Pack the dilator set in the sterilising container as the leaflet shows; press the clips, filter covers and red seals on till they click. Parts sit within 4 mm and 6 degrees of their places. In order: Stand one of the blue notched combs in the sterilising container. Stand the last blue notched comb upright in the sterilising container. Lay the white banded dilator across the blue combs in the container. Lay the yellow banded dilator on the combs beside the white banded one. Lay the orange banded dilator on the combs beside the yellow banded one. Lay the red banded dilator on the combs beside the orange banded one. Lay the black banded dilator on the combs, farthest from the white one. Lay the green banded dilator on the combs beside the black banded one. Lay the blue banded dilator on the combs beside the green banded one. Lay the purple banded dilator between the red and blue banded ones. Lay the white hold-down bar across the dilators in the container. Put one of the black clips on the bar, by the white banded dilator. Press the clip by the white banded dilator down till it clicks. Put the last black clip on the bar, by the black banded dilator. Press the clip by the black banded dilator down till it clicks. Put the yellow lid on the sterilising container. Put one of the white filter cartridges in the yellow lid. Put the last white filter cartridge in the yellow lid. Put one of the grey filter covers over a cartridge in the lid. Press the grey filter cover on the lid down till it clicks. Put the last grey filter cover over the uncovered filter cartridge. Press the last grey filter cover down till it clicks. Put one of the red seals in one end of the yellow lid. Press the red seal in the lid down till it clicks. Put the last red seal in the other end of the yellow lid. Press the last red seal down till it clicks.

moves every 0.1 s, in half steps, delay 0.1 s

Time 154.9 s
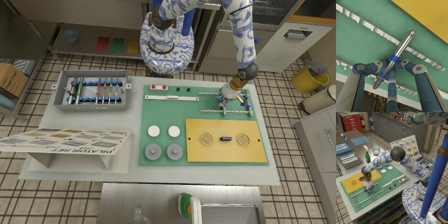C565 R587677349499600499400499499018t500478647i514509646m490507648e550564401

Rt500507497i493495496m507494495
Rt500512495i487492492m513491490
Rt500515494i485491491m516489488
Ri490493494m513490490
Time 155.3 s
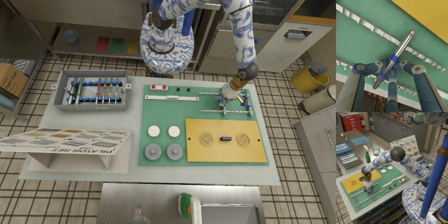C565 R587677349499600499400499499010t500479646i509506644m495505646e550565401

hold
Rt500514493i492494495m511490491
hold
hold
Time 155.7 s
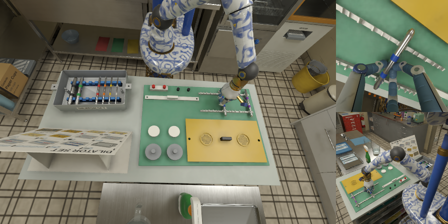C565 R587677349499600499400499499008t500479646i508505643m496505645e550565401

R500476500m511489491
R496450501
R474434501t500514493i492493495m510488492
R447430497
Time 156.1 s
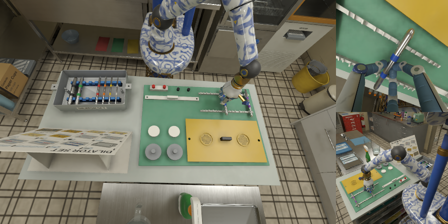C565 R587672349499600499400499499008t500479646i508505643m496505645e548562403

R420444496500500502500
R402464497501498504500
R394482497499498504500
R391492495499500506500
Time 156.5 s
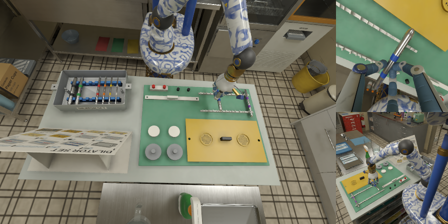C565 R571660348498600499400498498008t500479646i508505643m496505645e536553407

R391496495501500506500
R393498495501498506500t500515493i493493496m509487492
R392500497501498506500
R392498497501500506500
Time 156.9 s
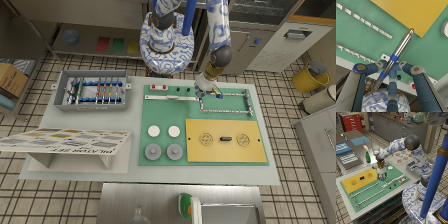C565 R546659347495600499400495497008t500479646i508505643m496505645e526548409

R394498497499500506500
R394500497499498506500
R391498495501498506500
R393498495501500506500
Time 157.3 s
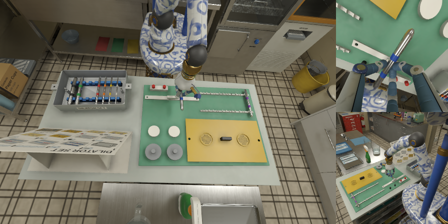C565 R522659347491600499400491496008t500479646i508505644m495504645e518546410

R394498497499500506500
R394498497499498506500
R392498497499498506500i494493496m508487492
R392500499499500506500
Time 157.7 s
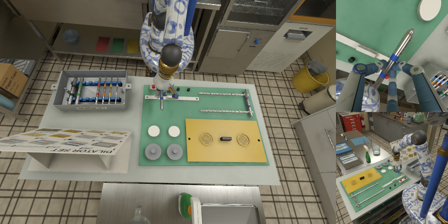C565 R498659346487599499401487496008t500479646i508505644m495504645e512545409

R392498501499500506500
R394498501501498506500
R393498503501498506500
R393498503499500506500
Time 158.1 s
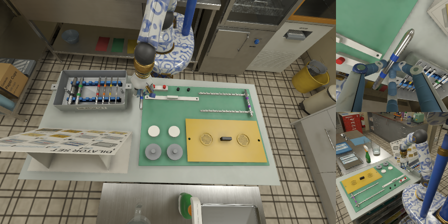C565 R474659346483599499402483495008t500479646i508504644m495504645e507546405

R394498507499500506500t500516492i495494496m508487492
R394500509499498506500
R394498511499498506500
R393498513499500506500
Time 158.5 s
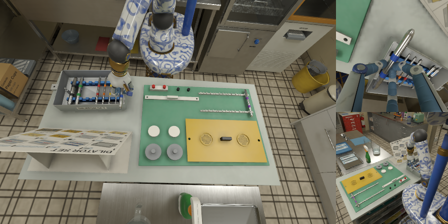C565 R449660348480598499402480494008t500479646i508504644m495504645e500548400

R395498517499500506500i496494497m507486492
R394500521499498506500
R394504523499498506500t500514494i490494493m513491490
R398510522501500506500
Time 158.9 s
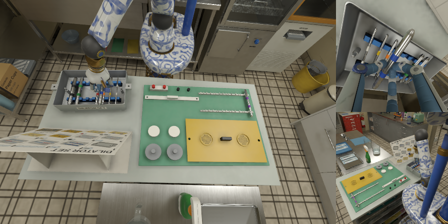C565 R425660351476597499403476493008t500478646i508504644m495504645e490551396

R406522521501500504500
R422534518
R451540513498500502500
R481540506
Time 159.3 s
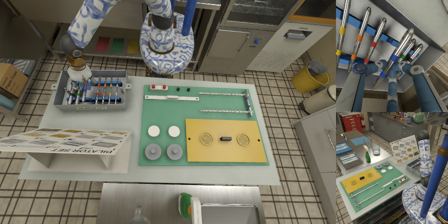C565 R404665356474597499404474493008t500478647i507504643m496504645e478557391

R496524501
hold
hold
hold
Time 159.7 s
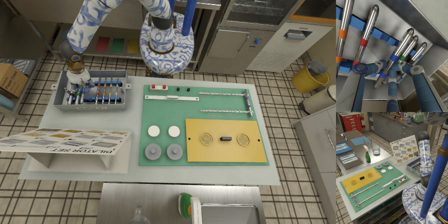C565 R401671357473596499404473493008t500478647i507504643m496504645e474560389

R502498500
hold
hold
R500508502
R498518502500502500500
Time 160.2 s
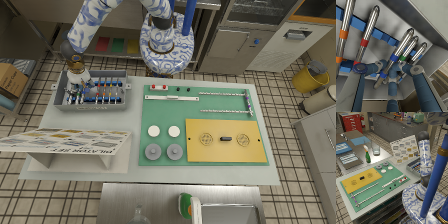C565 R402671357473596499404473493008t500478647i507504643m496504645e475560389

R498522500
R500518500
R502510502
Rm511490491
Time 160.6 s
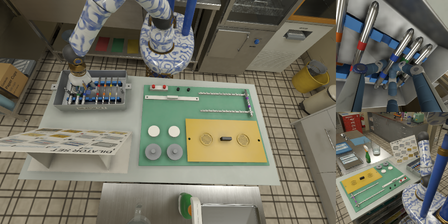C565 R402675357473596499404473494008t500478647i507504643m496504645e473562387

hold
hold
R500502500t500507497i495497497m506495496
Rt500501500i499500500m501500500
Rt500499500i501500500m499500500
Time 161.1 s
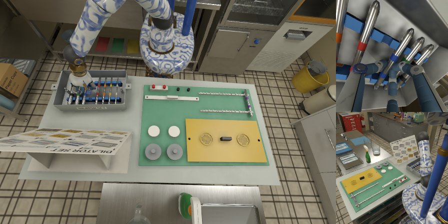C565 R402676357473596499404473494008t500479646i507505643m496505645e473562387

Rt500498500i501500500m499500500
Rt500498500i502500500m498500500
R500500500t500497500i502501500m497501500
Rt500496499i509504501m489504500
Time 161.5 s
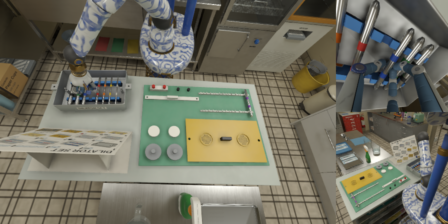C565 R402676357473596499404473494013t500476647i509506644m494506645e473562387

Rt500498499i511506502m484507500
Rt500501500m487505501
Ri505503502m491505502
Rt500503501m494503502
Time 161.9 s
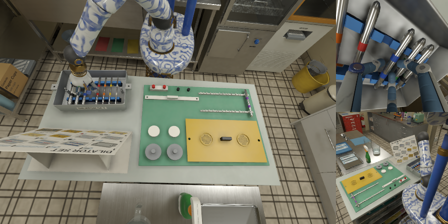C565 R402676357473596499404473494030t500474646i519511645m481511645e473562387

Rt500502500i502502502
hold
Ri502502501m497504501
Ri503502501m498504501
R498488500
R498466500m499504501
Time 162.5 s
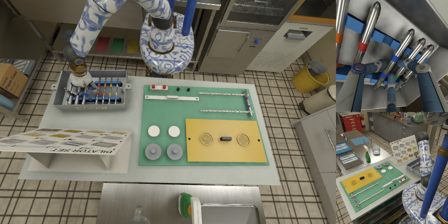C565 R402676357473596499404473494031t500476647i520511646m478511646e473562387

R510446500m500503501
R534430498i499500500m502499500
R563434499502500498500t500501500i498499499
R589456498t500505498i493496497m506495497
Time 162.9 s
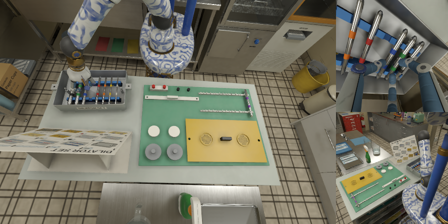C565 R405664357473596499404473494035t500476647i522513647m477515647e479556392

R603476496502500498500t500501500i499499500m502498500
R609488495501502496500m501499500
R609494497501502494500t500498501
R609498497
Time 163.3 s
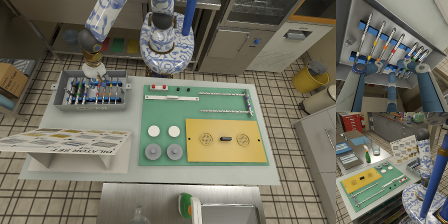C565 R427658356474597499403474494028t500478646i519511646m480512646e492549400

R609500497501500496500
R609500497501500494500
R608500499501500494500
R608500499501502494500
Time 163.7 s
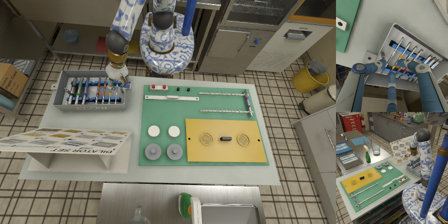C565 R451657355477597499403477494030t500477646i520511647m480512646e501545408

R609500497501502494500
R609500495501500494500
R607500497501500494500
R609498497
